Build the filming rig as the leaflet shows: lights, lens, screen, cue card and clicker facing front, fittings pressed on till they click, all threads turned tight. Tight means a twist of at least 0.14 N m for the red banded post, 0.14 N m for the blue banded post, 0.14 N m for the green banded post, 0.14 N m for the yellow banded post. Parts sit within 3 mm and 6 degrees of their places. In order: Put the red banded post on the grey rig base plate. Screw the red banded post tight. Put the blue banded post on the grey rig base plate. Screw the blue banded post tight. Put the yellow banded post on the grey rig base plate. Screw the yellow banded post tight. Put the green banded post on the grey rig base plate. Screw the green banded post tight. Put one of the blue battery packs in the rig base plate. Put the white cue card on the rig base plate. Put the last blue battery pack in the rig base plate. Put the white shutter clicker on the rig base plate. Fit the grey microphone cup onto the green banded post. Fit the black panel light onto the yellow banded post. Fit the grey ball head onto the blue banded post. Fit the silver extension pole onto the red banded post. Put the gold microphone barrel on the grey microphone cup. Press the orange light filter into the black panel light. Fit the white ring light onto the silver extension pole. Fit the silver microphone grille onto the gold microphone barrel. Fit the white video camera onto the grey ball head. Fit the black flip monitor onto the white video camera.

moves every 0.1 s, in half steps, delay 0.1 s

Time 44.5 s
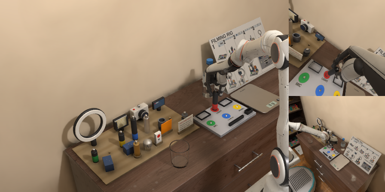C534 R569737605500600500438500578000t506552676i537580678m510563599r486559588l469558579e600627489

Rt510504499i494495498
Rt511504498i493495497
Rt512505498i493495497
Rt512506498i493494497
Rt512508498i494493498
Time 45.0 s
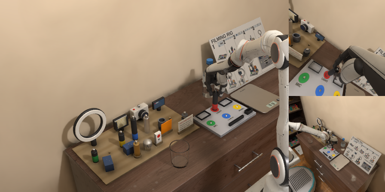C534 R569737605500600500438500578006t512547676i530585678m510563599r486559588l469558579e600627490

Rt510509497
Rt505500499i497500499
R500498496t503497499i499503499
Rt501496500i499504500
Rt497497500i504502500
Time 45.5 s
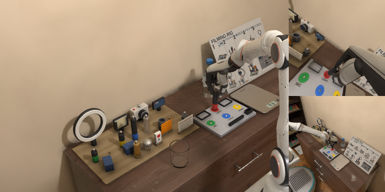C534 R569737605500600500438500578011t521543676i522588678m510563599r486559588l469558579e600627489

Rt489501500i510499500
Rt484506500i515495500
Rt485509500i514493500
Rt492509500i507492500
Rt501509500i500492499
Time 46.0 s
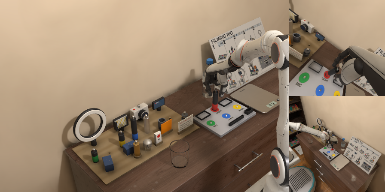C534 R569737605500600500438500578007t506546676i538586678m510563599r486559588l469558579e600627489

Rt507509499i495490498
Rt508508499i495491498
Rt508505499i496494498
Rt508504500i495495498
Rt510504499i495495497
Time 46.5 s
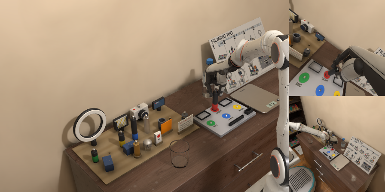C534 R569737605500600500438500578000t506552676i537580679m510563599r486559588l469558579e600627489

Rt511504498i494495497
Rt512504498i493495497
Rt512505498i492494497
Rt512507498i493493497
Rt510508498i495492498
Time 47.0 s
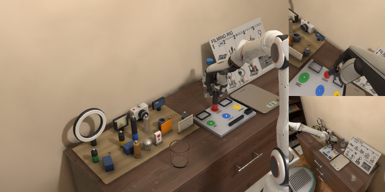C534 R569737605500600500438500578007t514546676i528586678m510563599r486559588l469558579e600627489

Rt508509498
Rt503498500i498501500
Rt501496499i499504499
Rt499496499i502504499
Rt493499500i508501500
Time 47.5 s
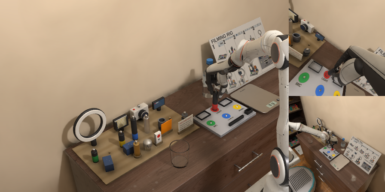C534 R569737605500600500438500578012t521543677i522589678m510563599r486559588l469558579e600627489

Rt486503500i513497500
Rt484508500i515493500
Rt489509500i510492500
Rt498509500i503492499
Rt504509499i496491498
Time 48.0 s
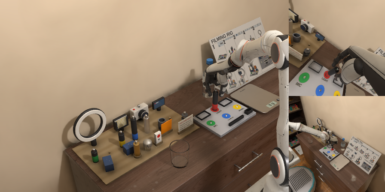C534 R569737605500600500438500578005t504548676i539584678m510563599r486559588l469558579e600627489

Rt507509499i494490498
Rt508505500i496493499
Ri496494498
Rt509504499i495495497
Rt510504498i494496497
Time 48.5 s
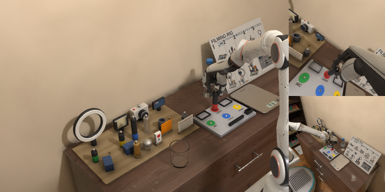C534 R569737605500600500438500578000t506551677i537580679m510563599r486559588l469558579e600626489

Rt511504498i493495497
Rt512505498i493494497
Rt512507498i493493497
Rt511508498i495492498
Rt509509498i497491498
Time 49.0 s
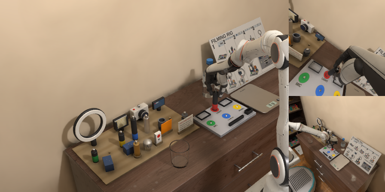C534 R569737605500600500438500578008t516546677i527586678m510563599r486559588l469558579e600627489

Rt504500500i498500500
Rt502497499i499503499
Rt501496499i500504499
R500500498t495498500i504502500
Rt488501500i511499500
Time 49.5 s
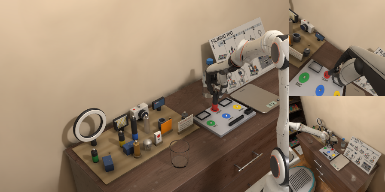C534 R569737605500600500438500578013t522542676i522589678m510563599r486559588l469558579e600627489

Rt484506500i515494500
Rt486508500i513492500
Rt494509500i506492500
Rt502509500i499491499
Rt507510499i495490498
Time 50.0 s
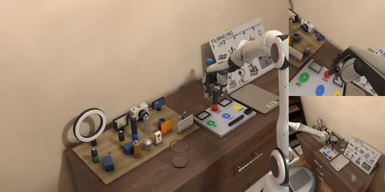C534 R569737605500600500438500578003t503549677i540583678m510563599r486559588l469558579e600627489

Rt508506499i495493498
Rt508505499
Rt508504499i495495497
Rt510504499i495495497
Rt511504499i493495498
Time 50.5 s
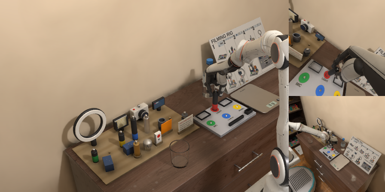C534 R569737605500600500438500578000t507551676i536581678m510563599r486559588l469558579e600627490

Rt512505498i493495497
Rt513506498i493494497
Rt511508498i494492497
Rt509509498i495492498
Rt504500500i496500500
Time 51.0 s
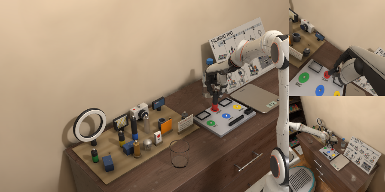C534 R569737605500600500438500578008t517545677i526586678m510563599r486559588l469558579e600627490

Rt503498499i499502499
Rt502496499i500504499
Rt499497499i503503499
Rt491500500i508500500
Rt485504500i514496500
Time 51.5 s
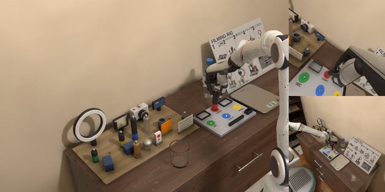C534 R569737605500600500438500578014t522541676i523590678m510563599r486559588l469558579e600627489

Rt484508500i514492500
Rt491509500i509492500
Rt499509500i501492500
Rt506509499i496491498
Rt507509499i494491498
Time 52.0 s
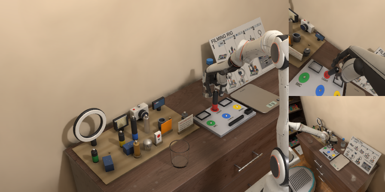C534 R569737605500600500438500578000t504551676i540581678m510563599r486559588l469558579e600627489

Rt508505499i496494498
Ri496494498
Rt509504499i495495497
Rt510504499i494495498
Rt512505499i493495498
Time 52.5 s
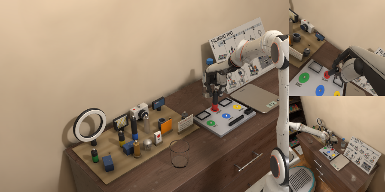C534 R569737605500600500438500578001t507550676i535581678m510563599r486559588l469558579e600627490

Rt512506498i493494497
Rt512507498i493493497
Rt511508497i495492497
hold
Rt503499500i498501500
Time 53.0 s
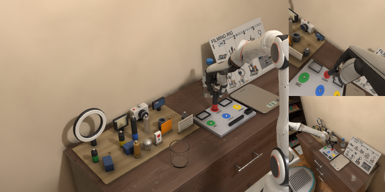C534 R569737605500600500438500578009t518545677i524586678m510563599r486559588l469558579e600627490

Rt502496500i499504500
Rt500496500i500504500
Rt495498500i506502500
Rt487503500i512498500
Rt484507500i516493500
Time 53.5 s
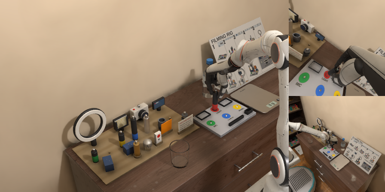C534 R569737605500600500438500578015t520541677i524590678m510563599r486559588l469558579e600627489

Rt488509499i512491499
Rt496509499i504492499
Rt503509499i497492498
Rt507509499i495491498
Rt508506500i496493499
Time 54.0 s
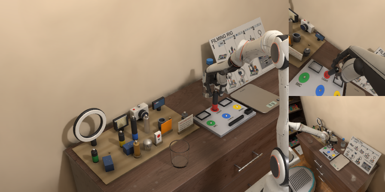C534 R569737605500600500438500578000t505552676i539580678m510563599r486559588l469558579e600627489

Rt508505500i496494499
Rt509504500i495495498
Rt510504499i494495497
Rt511504498i493495497
Rt512505498i493495497
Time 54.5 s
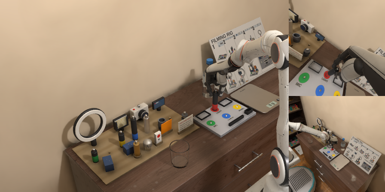C534 R569737605500600500438500578002t508549677i534582679m510563599r486559588l469558579e600627489

Rt512506498i493494497
Rt511508498i494492497
Rt509509497i496491497
Rt504500500i497500500
Rt503497500i499503500
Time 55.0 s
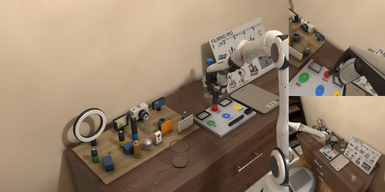C534 R569737605500600500438500578009t520545677i523587678m510563599r486559588l469558579e600627490

Rt502496500i500504500
Rt497497499i504503499
Rt489501500i510499500
Rt484506500i514495500
Rt485509500i514492500
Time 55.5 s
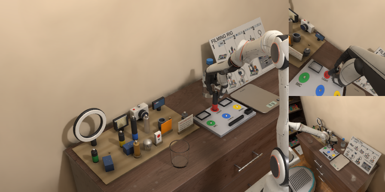C534 R569737605500600500438500578014t517541676i527590678m510563599r486559588l469558579e600627489

Rt492509499i507492499
Rt501509499i500492499
Rt506509499i495491498
Rt508508499i495491498
Rt508505500i496494499
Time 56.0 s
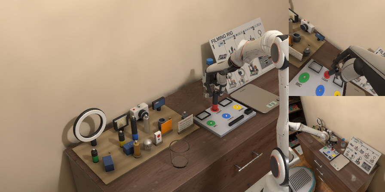C534 R569737605500600500438500578000t505552676i538580678m510563599r486559588l469558579e600627489

Rt509504499i496495498
Rt510504499i495495497
Rt511504499i494495497
Rt512505498i493495497
Rt512506498i492494497
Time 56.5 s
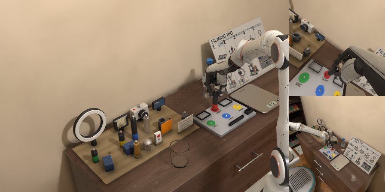C534 R569737605500600500438500578003t509549676i534583678m510563599r486559588l469558579e600627490

Rt512507498i493493498
Rt511508498i495492498
hold
Rt503498499i498501499
Rt501496499i499504499
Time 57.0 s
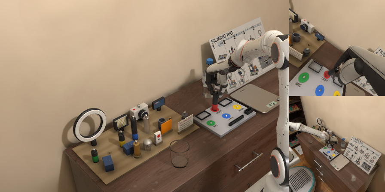C534 R569737605500600500438500578009t521545677i523587679m510563599r486559588l469558579e600627490

Rt499496500i501504500
Rt493499500i507501500
Rt486503500i513497500
R500500498t484508500i515493500
Rt489509500i510492500
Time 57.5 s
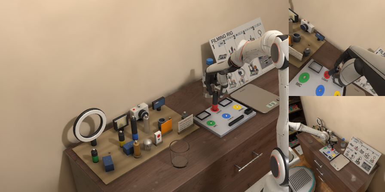C534 R569737605500600500438500578013t514542676i530589678m510563599r486559588l469558579e600627489

Rt497509499i503492499
Rt505509499i497491498
Rt508509499i495491498
Rt508505500i496494499
Rt508505500i496495498
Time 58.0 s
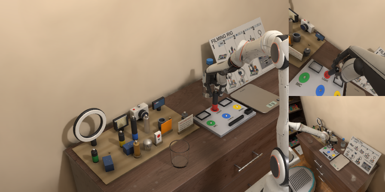C534 R569737605500600500438500578000t505552676i538580678m510563599r486559588l469558579e600627490

Rt509504500i495495498
Rt510504499i494495498
Rt512504498i494495497
Rt512505498i493495497
Rt512507498i493494497
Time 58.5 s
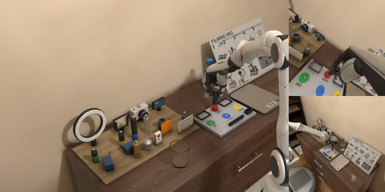C534 R569737605500600500438500578004t510548677i532583679m510563599r486559588l469558579e600627490

Rt511508498i494492498
Rt509509497
Rt504500499i497500499
Rt502497499i499503499
Rt501496500i500504500
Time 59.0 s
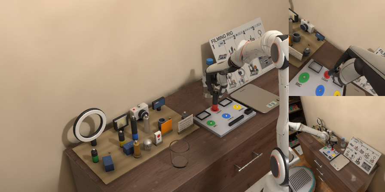C534 R569737605500600500438500578009t520544677i522587679m510563599r486559588l469558579e600627490

Rt496498500i505502500
Rt489501500i511499500
Rt484506500i515494500
Rt486508500i513492500
Rt494509500i506492499
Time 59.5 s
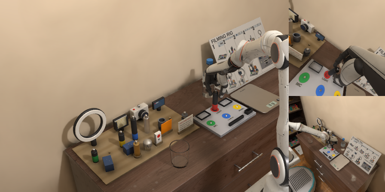C534 R569737605500600500438500578011t510543676i533588678m510563599r486559588l469558579e600627490

Rt502509499i499492498
Rt507510499i495491498
Rt508506500i495493499
Rt508505500i496494499
Rt509505499i496495498
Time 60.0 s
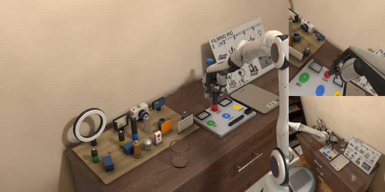C534 R569737605500600500438500578000t506552676i537579678m510563599r486559588l469558579e600627490

Rt510504499i495496498
Rt511504498i493496497
Rt513504498i493496497
Rt514505498i493495497
Rt515506499i494494498
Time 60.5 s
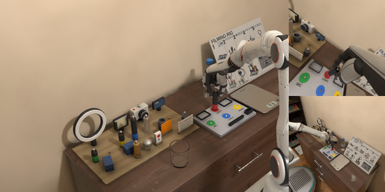C534 R568737605500600500438500578004t508548676i531583678m510563599r486559588l469558579e600627490

Rt514507499i494493498
Rt511508499i497492498
Rt508504499i499496498
Rt507497500i499502499
Rt507495500i499504499
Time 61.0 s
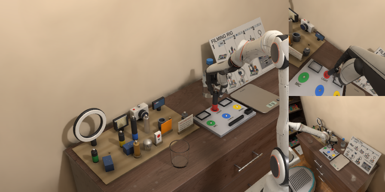C534 R569737605500600500438500578008t515546676i523586678m510563599r486559588l469558579e600627490

hold
Ri500502500
hold
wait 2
Rt499500500m499500503r500499503l500499502
Rt499500501i499501501r500497505l501498504
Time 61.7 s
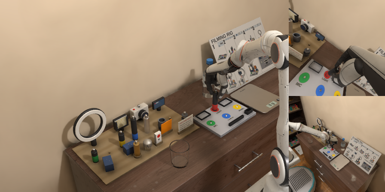C534 R569737605500600500438500578014t522541676i522590678m510563599r486559588l469558579e600627490

Rm499499506r500498505l501497505
Rt500504500i500496500
Rt500506500i501493500m500499503
Ri501493500
Rt500502499i500497499
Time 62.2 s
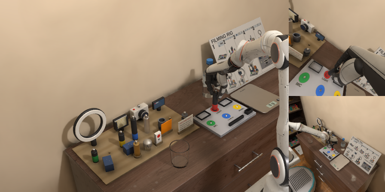C534 R569737605500600500438500578010t521544677i522588679m509562605r486557594l470555585e600627490

Rt502521493i503479492m500500497r499501498l500501498
Rt504539484i507462482m500499495r500500496l501501496
Rt506549477i509453475r500500496
Ri509454476m500500495r500500496l501501496
Ri509454476m500500495r500500496l501501496
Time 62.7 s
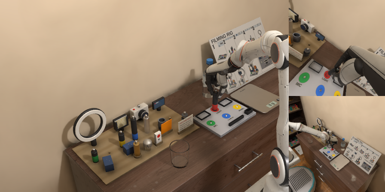C534 R569738605500600500438500578006t521546676i522586678m509561601r486557590l470556581e600627490

Ri509453476r500500496
Rm500500496r500501496l500501497
Rm500500496r500501496l500501497
hold
R500498500500504500500m500500496r499501496l500501497
